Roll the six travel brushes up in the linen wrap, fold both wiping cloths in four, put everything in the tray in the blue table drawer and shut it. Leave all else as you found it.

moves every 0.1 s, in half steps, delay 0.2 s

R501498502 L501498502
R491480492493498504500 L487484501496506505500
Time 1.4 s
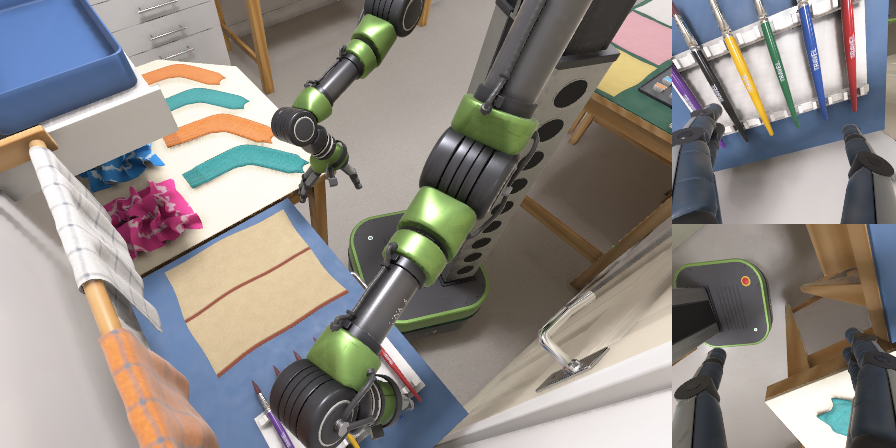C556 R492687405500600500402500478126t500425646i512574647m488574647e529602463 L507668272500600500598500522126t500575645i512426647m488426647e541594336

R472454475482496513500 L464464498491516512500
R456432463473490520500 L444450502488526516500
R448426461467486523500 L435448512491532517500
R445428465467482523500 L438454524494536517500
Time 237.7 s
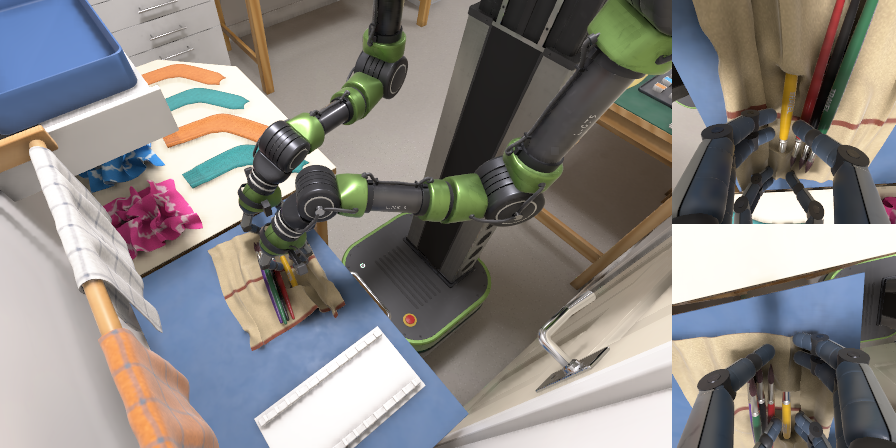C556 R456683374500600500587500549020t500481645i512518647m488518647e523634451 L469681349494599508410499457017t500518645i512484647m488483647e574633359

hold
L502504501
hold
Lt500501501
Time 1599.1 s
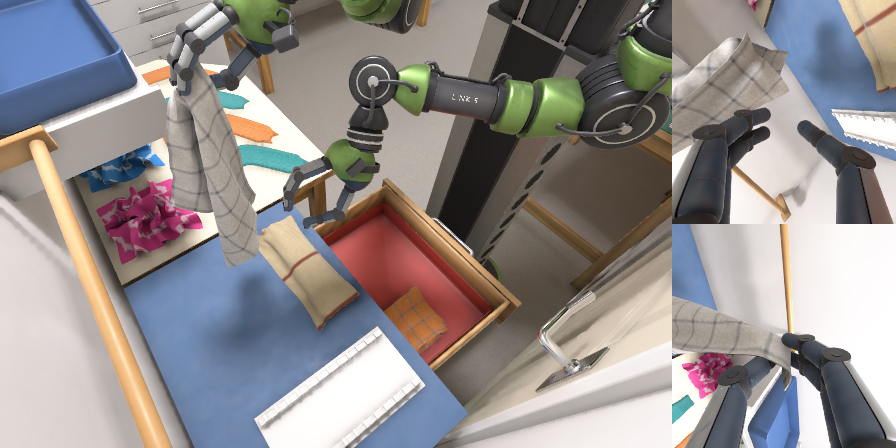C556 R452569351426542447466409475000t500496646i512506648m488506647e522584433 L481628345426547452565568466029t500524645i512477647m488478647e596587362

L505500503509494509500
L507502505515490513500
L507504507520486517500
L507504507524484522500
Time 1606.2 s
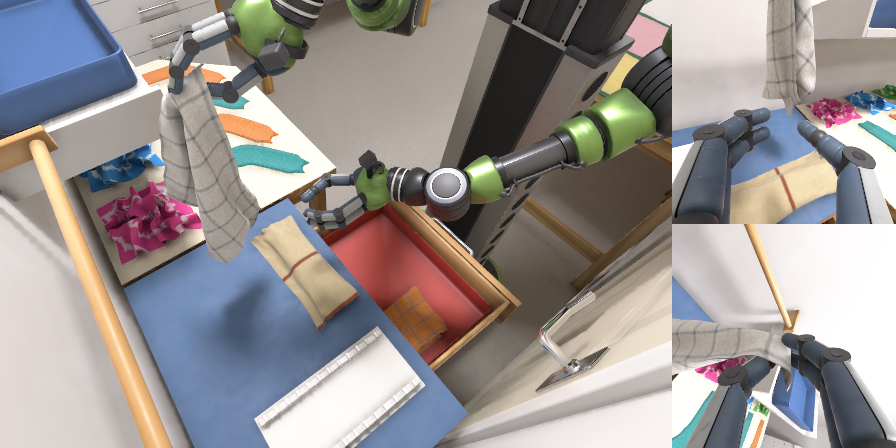C556 R452568349411535472462407504000t500496646i512506648m488505647e523583429 L485634353405516475476510597029t500524645i512477647m488478647e618584366

R502496497492518501500 L499496502
R502496497492520501500 L500496503
R502496497490520500500 L499496502499498502500
R501498498490520500500 L500496500
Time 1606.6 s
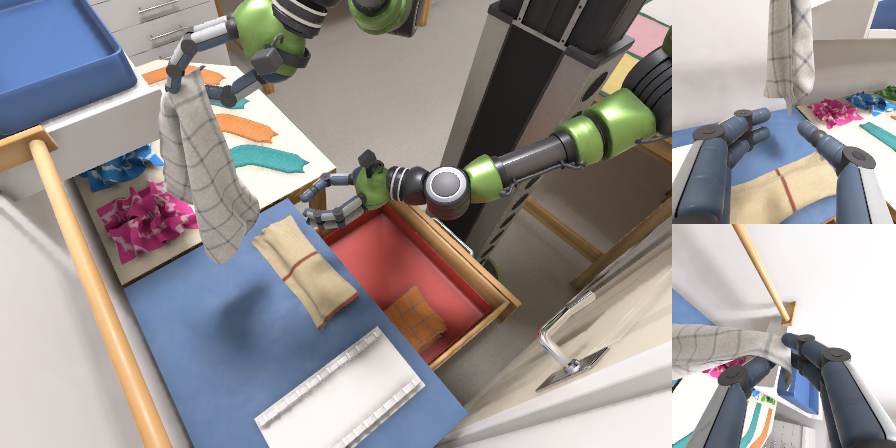C556 R452568348407534483464408514000t500496646i512506648m488505647e523583426 L485634352405516474475510596029t500524645i512477647m488478647e618584366

R501498498493520500500 L500496500
R500498497493520500500
R500496497492520501500 L499496502
R501498498490518500500 L499496502500498500500
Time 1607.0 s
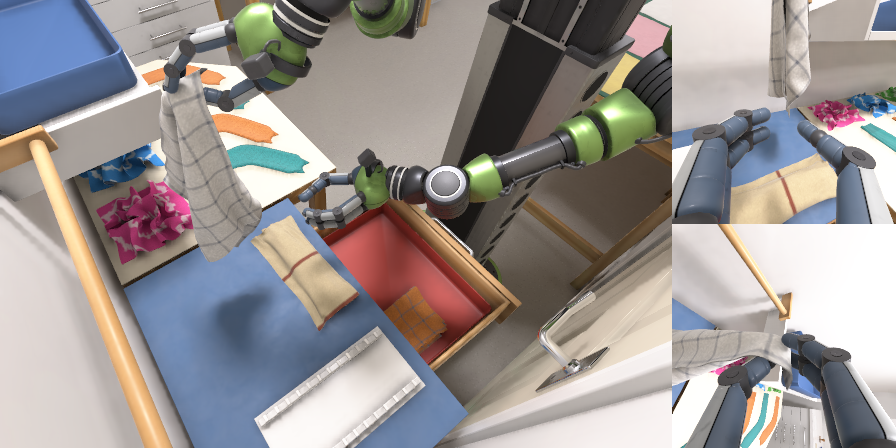C556 R452568348406533492466409522000t500496646i512506648m488505647e523582424 L484633352405515473474510596029t500524645i512477647m488478647e618584365

R501496498490518500500 L499494502
R501496498493520500500 L500494503499498502500
R501496498493520500500
R501498498492520501500 L500496500
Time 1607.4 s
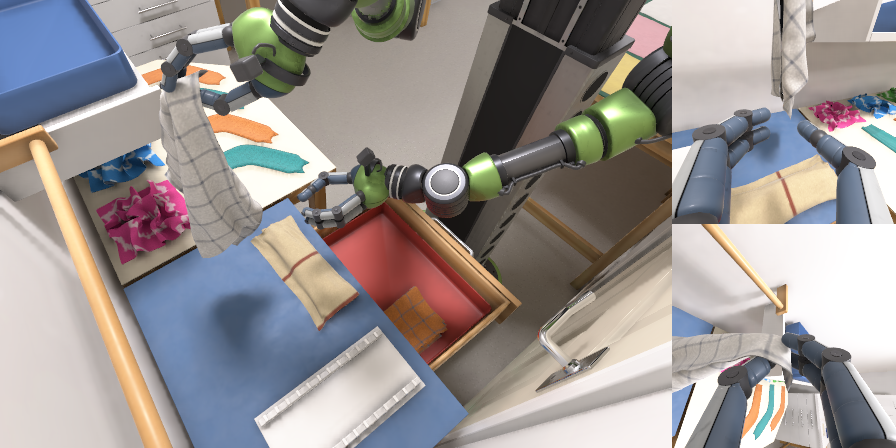C556 R451568347406533501469410531000t500496646i512506648m488505647e522581421 L484633352405515472473510596029t500524645i512477647m488478647e618584365

R500498497492520501500
R500496497492520501500 L500496500502498501500
R500496497490518500500 L499496502
R500496500490518500500
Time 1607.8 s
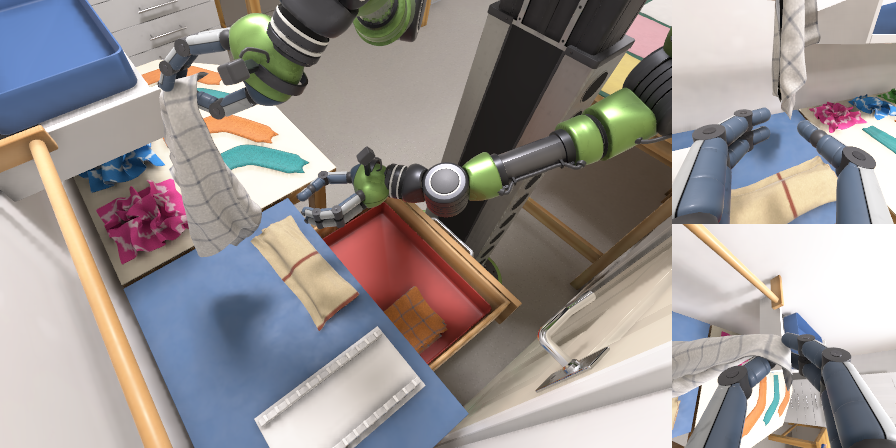C556 R451567347406533512474412539000t500496646i512506648m488505647e521580417 L484632352405515472473510596029t500524645i512477647m488478647e618584365

R500498500493516500500 L499496502499498502500
R500498500494514501500
R500498500496510499500
L502498501
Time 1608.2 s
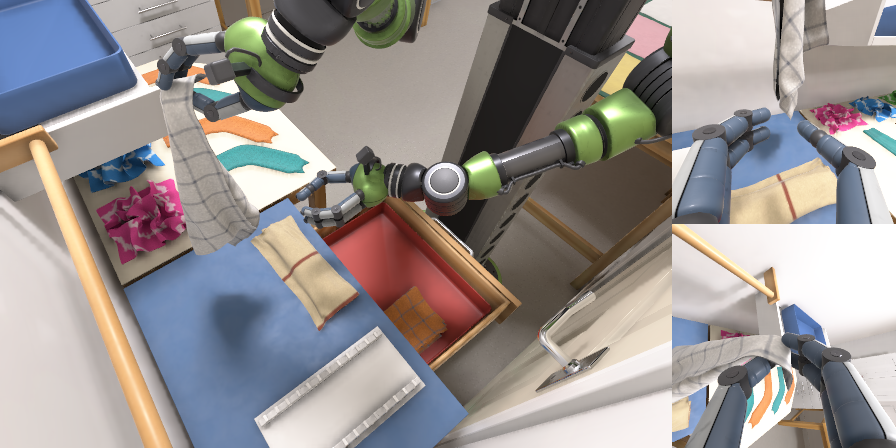C556 R451567346408534521479414546000t500496646i512506648m488505647e521578414 L484632352406514470472510595029t500524645i512477647m488478647e618584365

hold
hold
hold
hold
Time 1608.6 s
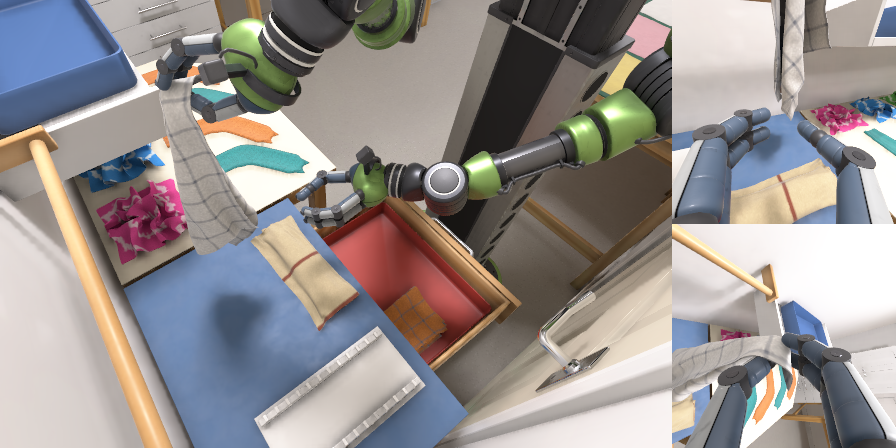C556 R451567346409534523480415548000t500496646i512506648m488505647e520577412 L484632352406514470471510595029t500524645i512477647m488478647e618584365

hold
hold
hold
hold
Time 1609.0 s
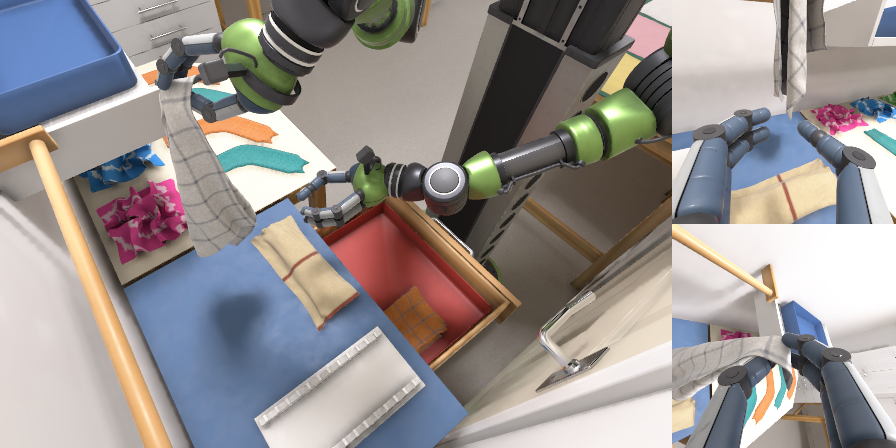C556 R451567346409534523480415548000t500496646i512506648m488505647e520577412 L484632352406514470471510595029t500524645i512477647m488478647e618584365

hold
hold
hold
hold
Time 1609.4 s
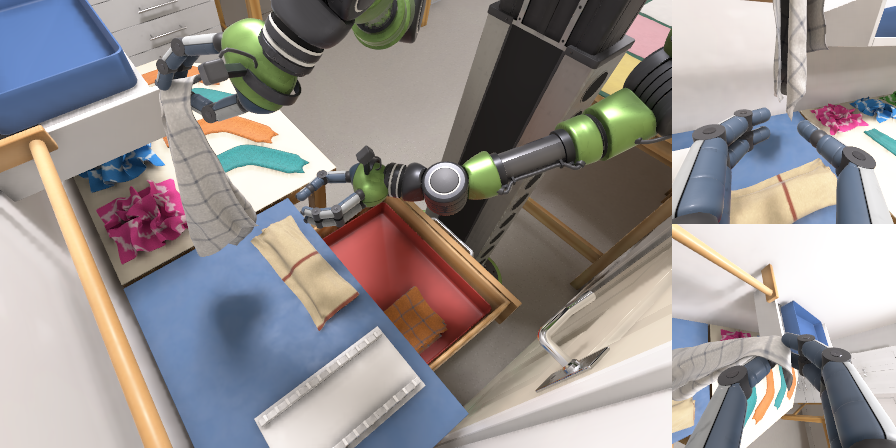C556 R451567346409534523480415548000t500496646i512506648m488505647e520577412 L484632352406514470471510595029t500524645i512477647m488478647e618584365

hold
hold
hold
hold
hold
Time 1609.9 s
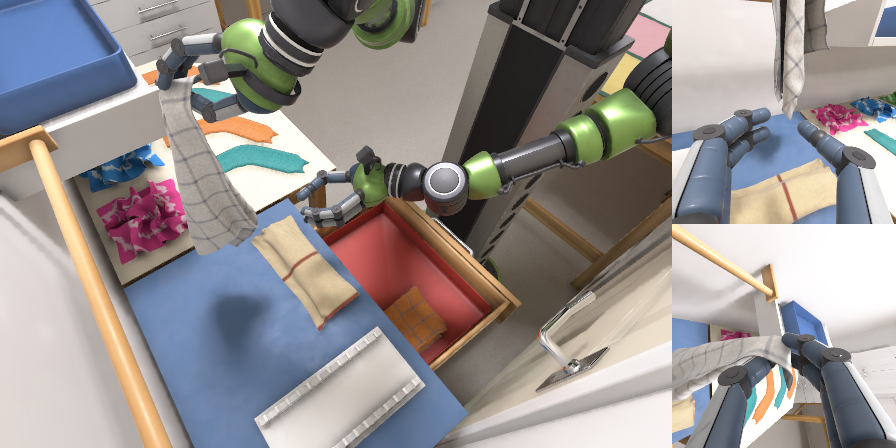C556 R451567346409534523480415548000t500496646i512506648m488505647e520577412 L484632352406514470471510595029t500524645i512477647m488478647e618584365

hold
hold
hold
hold
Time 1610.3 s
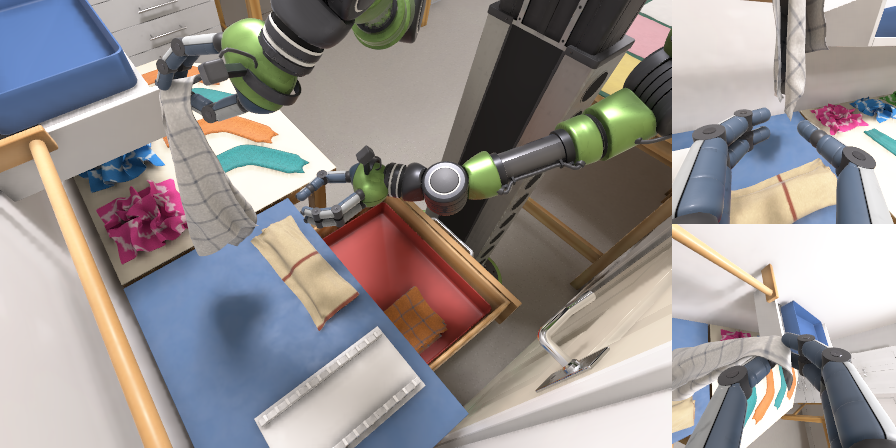C556 R451567346409534523480415548000t500496646i512506648m488505647e520577412 L484632352406514470471510595029t500524645i512477647m488478647e618584365

hold
hold
hold
hold
hold
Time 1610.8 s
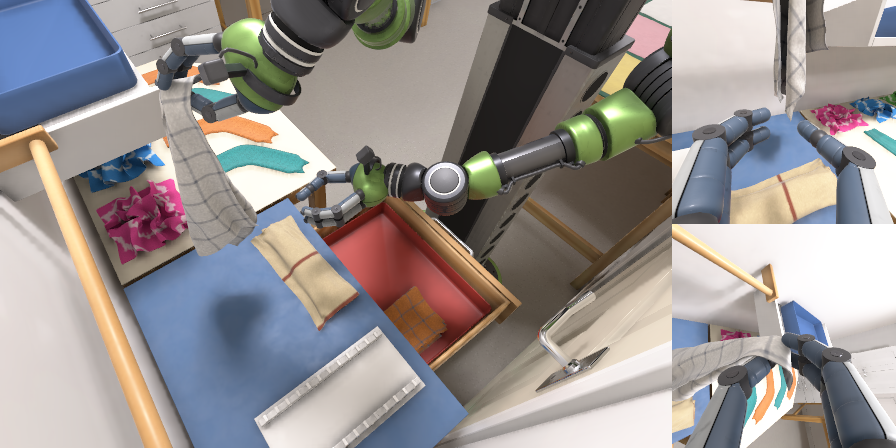C556 R451567346409534523480415548000t500496646i512506648m488505647e520577412 L484632352406514470471510595029t500524645i512477647m488478647e618584365

hold
hold
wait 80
L497498500500502500500
L494498498500504497500
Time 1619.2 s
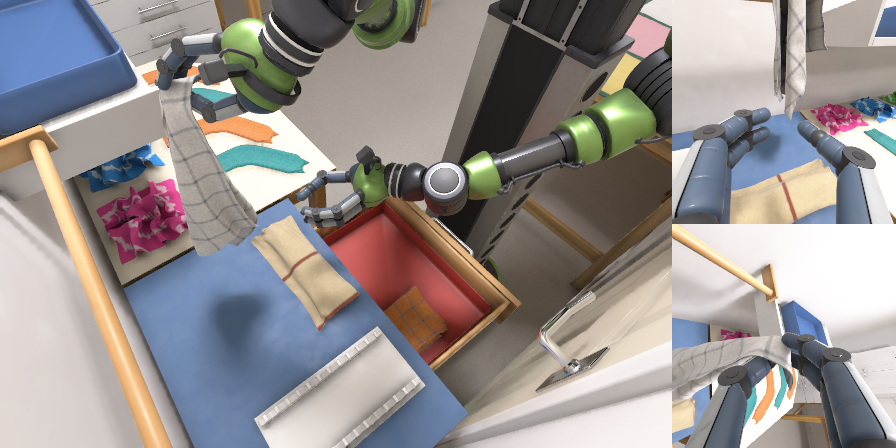C556 R451567346409534523480415548000t500496646i512506648m488505647e520577412 L484632352406514470471510595029t500524645i512477647m488478647e618584365

L489496495500508497500
L485494490500512497500
L482494487501514496500
L480494486501514496500
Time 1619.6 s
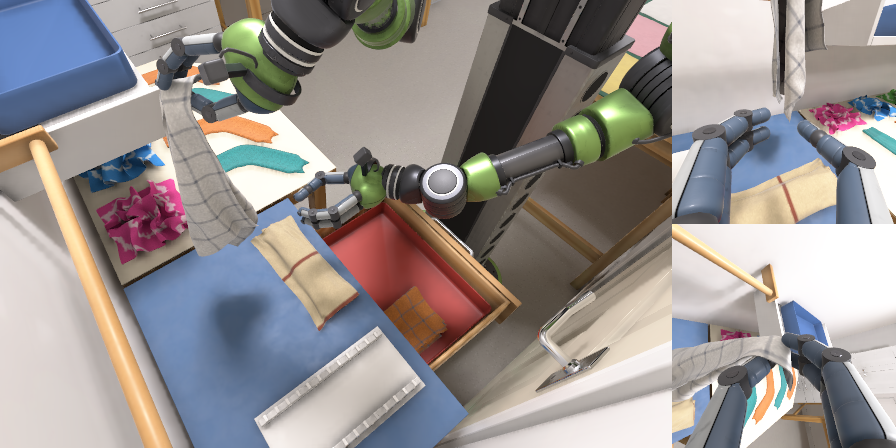C556 R451567346409534523480415548000t500496646i512506648m488505647e520577412 L482631351405515473475510596029t500524645i512477647m488478647e617584365

L479492485501514496500
L479494485502514494500
L479494485502514494500
L479494485500516493500
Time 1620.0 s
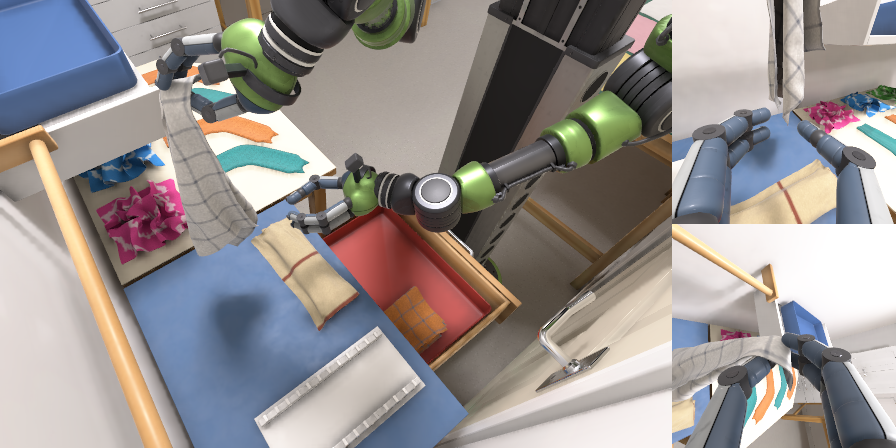C556 R451567346409534523480415548000t500496646i512506648m488505647e520577412 L479630348403518482484510598029t500524645i512477647m488478647e612585366

L479492485499516494500
L479492485501514496500
L479494485501514496500
L479494485501514496500
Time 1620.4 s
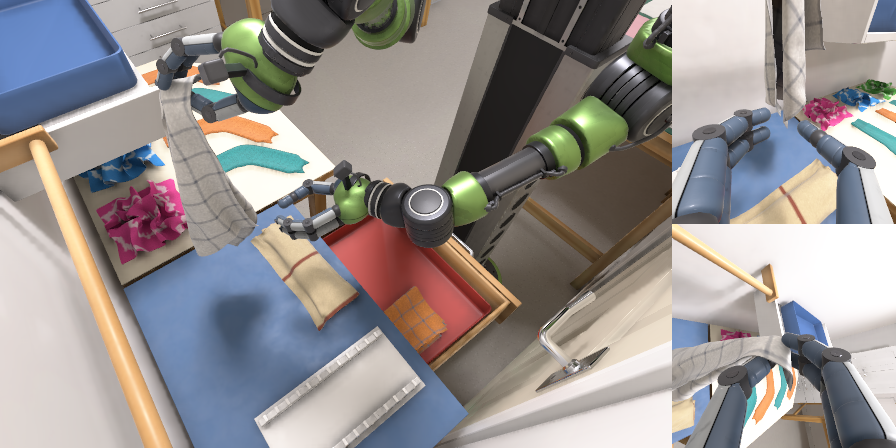C556 R451567346409534523480415548000t500496646i512506648m488505647e520577412 L474629345403521492494510599029t500524645i512477647m488478647e605586365

L479494485501512496500
L478496487501512496500
L478496487501510496500
L478498487500508497500
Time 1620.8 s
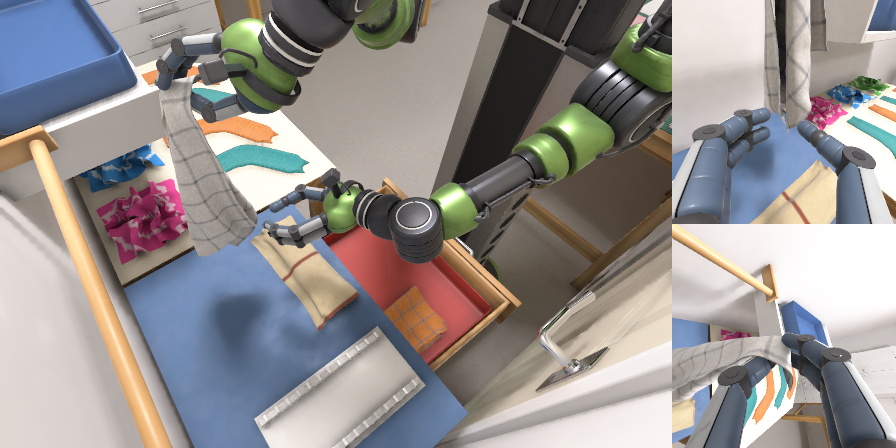C556 R451567346409534523480415548000t500496646i512506648m488505647e520577412 L470629342403524500502510599029t500524645i512477647m488478647e599587362

L478500489500504497500
L478502489
L477502491
L477504491
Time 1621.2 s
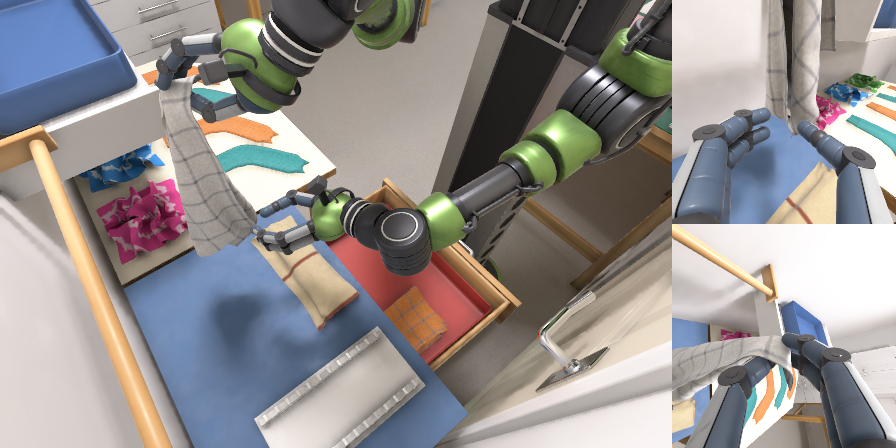C556 R451567346409534523480415548000t500496646i512506648m488505647e520577412 L466629340403526504507509599029t500524645i512477647m488478647e592586359

L476504493
L476504493
L477504494
L479502495
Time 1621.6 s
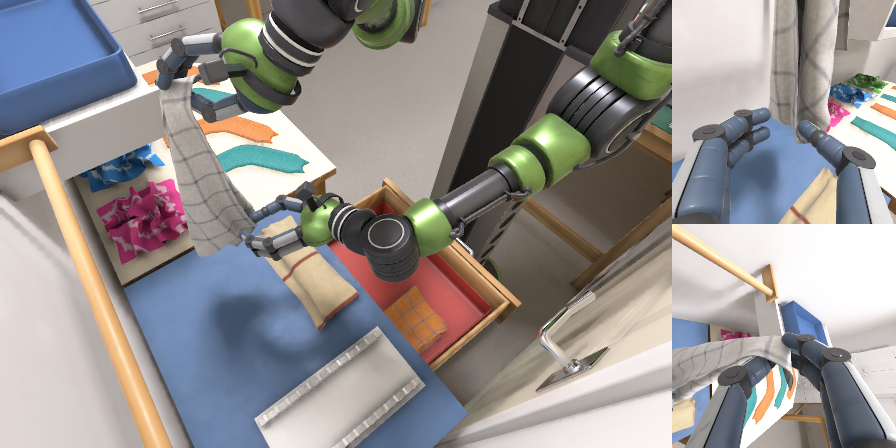C556 R451567346409534523480415548000t500496646i512506648m488505647e520577412 L462630338404526504507509599029t500524645i512477647m488478647e588586356

L484502498
L488500499
L494500501
hold
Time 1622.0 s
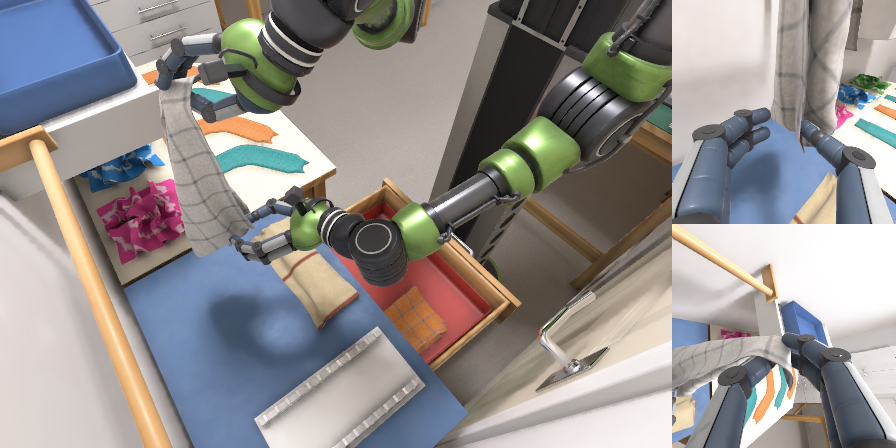C556 R451567346409534523480415548000t500496646i512506648m488505647e520577412 L458630337404526504507509599029t500524645i512477647m488478647e584585354

hold
hold
hold
hold
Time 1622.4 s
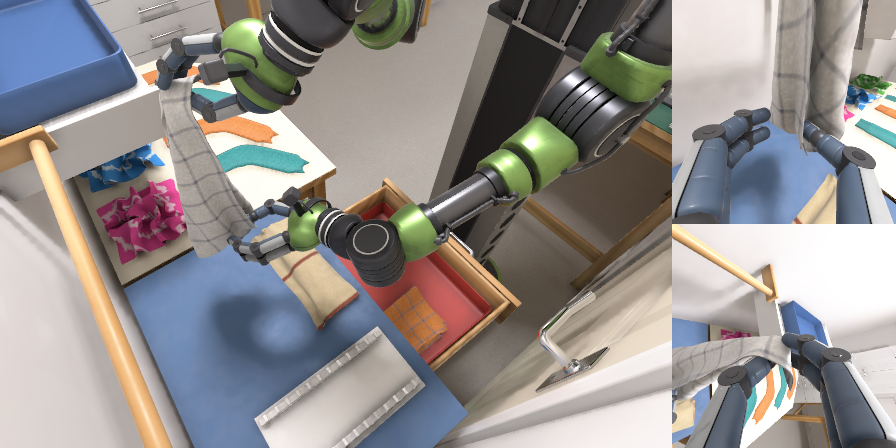C556 R451567346409534523480415548000t500496646i512506648m488505647e520577412 L457631336404526504507509599029t500524645i512477647m488478647e583585354

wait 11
L497498500
L496498499
L493498500
L493500500
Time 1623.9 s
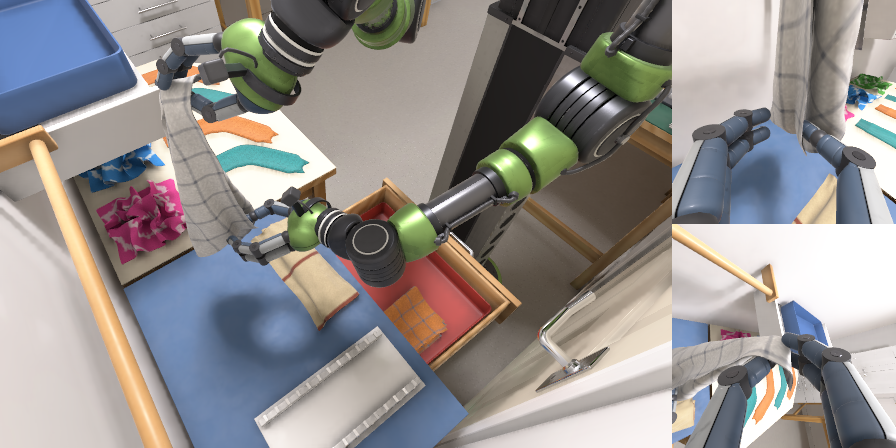C556 R451567346409534523480415548000t500496646i512506648m488505647e520577412 L457631336404526504507509599029t500524645i512477647m488478647e583585354

hold
hold
L502498501
hold
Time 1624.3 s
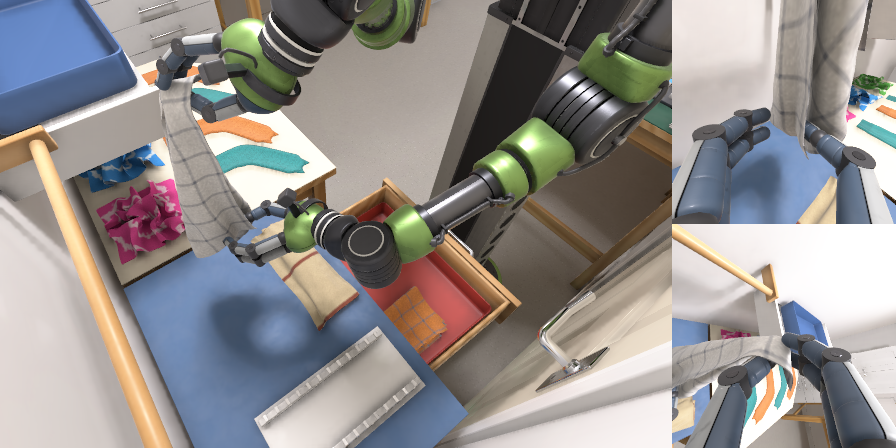C556 R451567346409534523480415548000t500496646i512506648m488505647e520577412 L456631336404526504507509599029t500524645i512477647m488478647e581585353

hold
Lt500499500i500501500m500501500
Lt500495500i500505500m500505500
L501498506
Lt500495500i500505500m500505500
L501500508t500495500i500505500m500505500
L501500508t500495500i500505500m500505500
L501500508t500495500i500505500m500505500
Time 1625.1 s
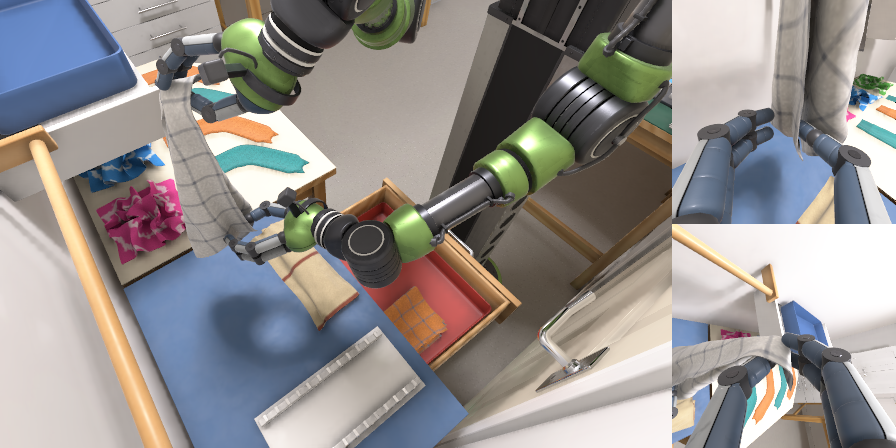C556 R451567346409534523480415548000t500496646i512506648m488505647e520577412 L456631336404526504507509599020t500519645i512481647m488482647e581585353

L501498508t500495500i500505500m500505500
L503498507t500495500i500505500m500505500
L503498507t500495500i500505500m500505500
L503500507t500495500i500505500m500505500
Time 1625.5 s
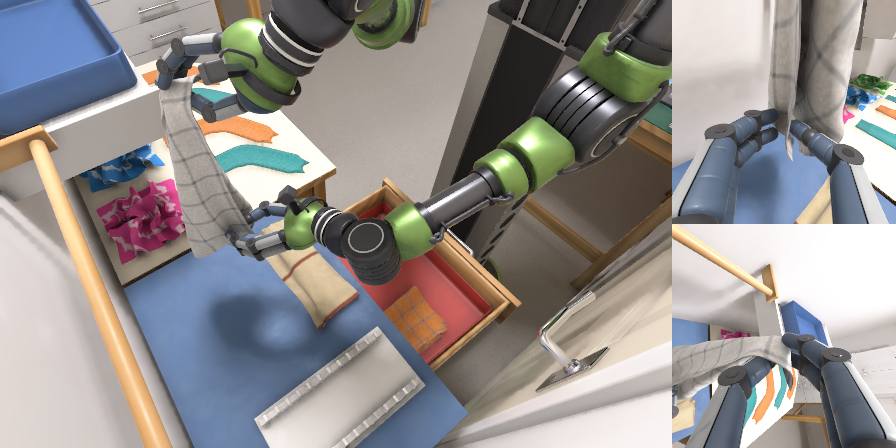C556 R451567346409534523480415548000t500496646i512506648m488505647e520577412 L456631337404526504507509599009t500513645i512487647m488488647e582585354

L501500508t500495500i500505500m500505500
Lt500495500i500505500m500505500
Lt500494500i500506500m500506500
Lt500498499i500507499m500508499
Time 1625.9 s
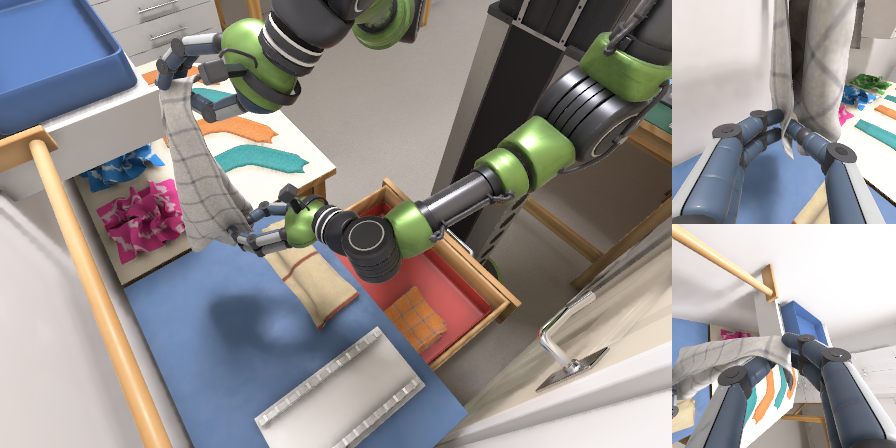C556 R451567346409534523480415548000t500496646i512506648m488505647e520577412 L456631338404526504507509599000t500508646i512492647m488492647e582585354

Lt500494498i500505498m500506498
Lt500487494i500509495m500510495
Lt500482492i500512494m500513494
Lt500482491i500513494m500514493
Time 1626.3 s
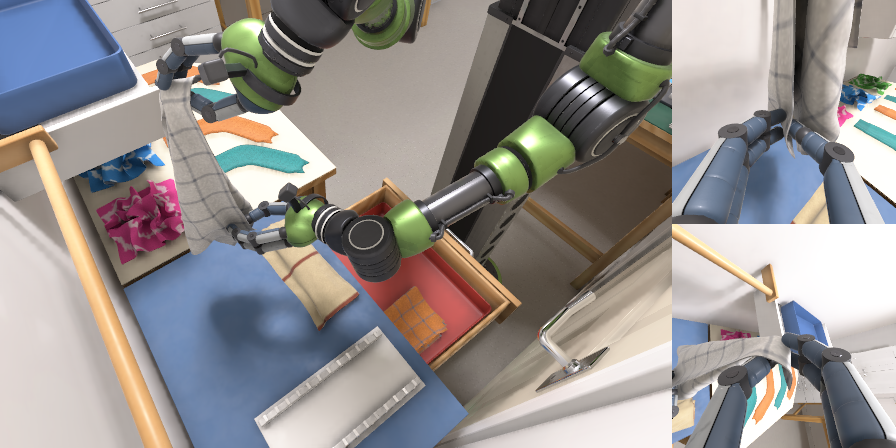C556 R451567346409534523480415548000t500496646i512506648m488505647e520577412 L456631339404526504507509599000t500509647i512494648m488494649e582585354

hold
hold
hold
hold
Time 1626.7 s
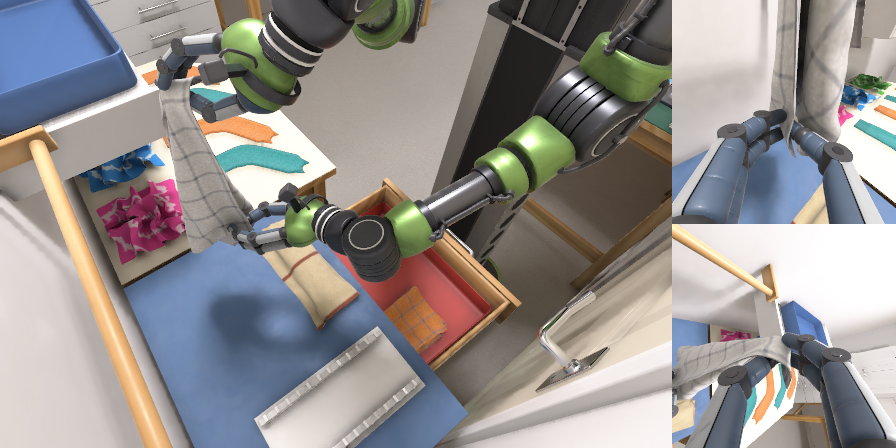C556 R451567346409534523480415548000t500496646i512506648m488505647e520577412 L456631339404526504507509599000t500507647i512495647m488495648e582585354

hold
hold
hold
hold
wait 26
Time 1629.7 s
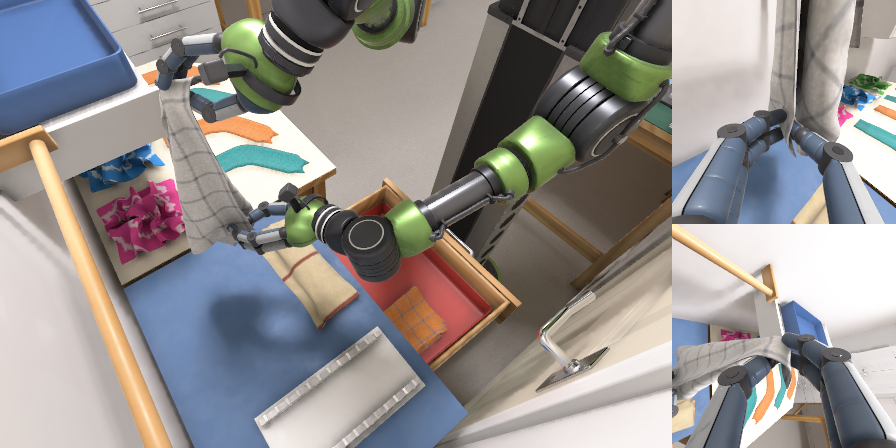C556 R451567346409534523480415548000t500496646i512506648m488505647e520577412 L456631339404526504507509599000t500507647i512494647m488495648e582585354

hold
R502498504502498501500 L506494499496500499500
R501500506502496501500 L509490494492500497500
R501502508504490501500 L515482489486500495500
R501502513506486499500 L520478482483500493500
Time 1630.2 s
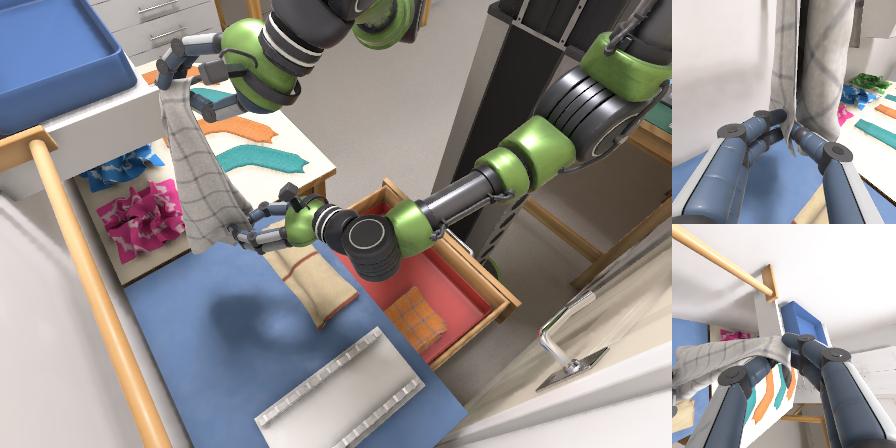C556 R451567346409534523480414548000t500496646i512506648m488505647e520577412 L456631338404526504507511599000t500507647i512495647m488495648e582585354

R500504514507482500500 L523472477479500492500
R501504516507482500500 L525470476477498491500
R500506514507480500500 L525470476475498490500
R500504514507480500500 L525470476475498490500
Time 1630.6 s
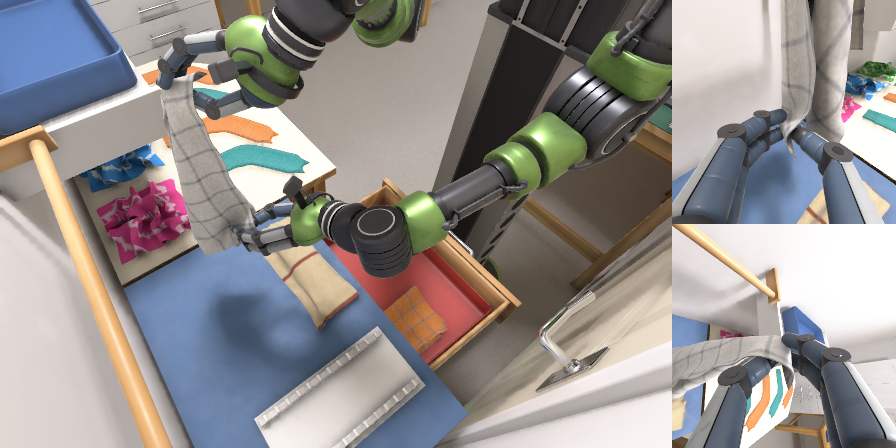C556 R451568348407533516476413543000t500496646i512506648m488505647e521579416 L460627334405531501508521597000t500506647i512495647m488495648e586586356

R500506514508480499500 L525468476475498490500
R501506516508482499500 L527470475475498490500
R501506516510482500500 L526468474475500490500
R500506514509480501500 L526470477475500490500
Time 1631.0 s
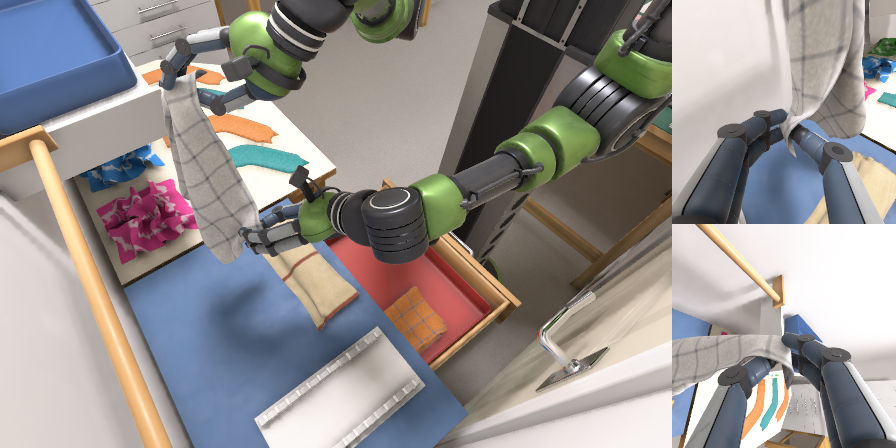C556 R450569349406533506471411535000t500496646i512506648m488505647e522581421 L464622330407537494508535593000t500506647i512495647m488495648e590586358

R500506514507480500500 L525470476475500490500
R498506516507480500500 L525470479475498490500
R498506516508480499500 L523468477477498491500
R498504516510482500500 L522466479476498493500
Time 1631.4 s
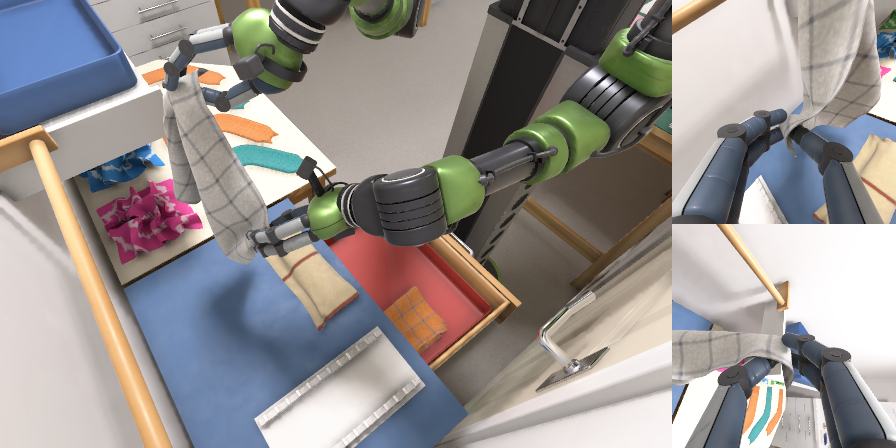C556 R450571352406533494467409525000t500496646i512506648m488505647e523583427 L470616324410542487512550586000t500506646i512495647m488495648e593586359

R498504516507482500500 L522466479475498490500
R498506516507480500500 L523466482475498490500
R497506518507480500500 L520464485475500490500
R499506519510480500500 L519462487475500490500
